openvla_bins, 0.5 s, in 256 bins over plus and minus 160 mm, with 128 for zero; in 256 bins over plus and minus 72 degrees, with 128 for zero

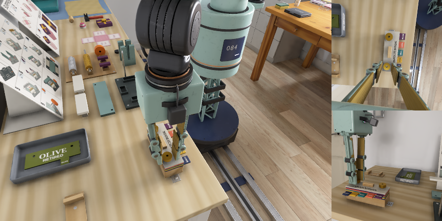R 4 112 570, -1 74 68, 95 -20 23, 35. Camera 552, 1 -74 -68

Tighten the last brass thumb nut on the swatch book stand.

128 121 122 128 128 128 48
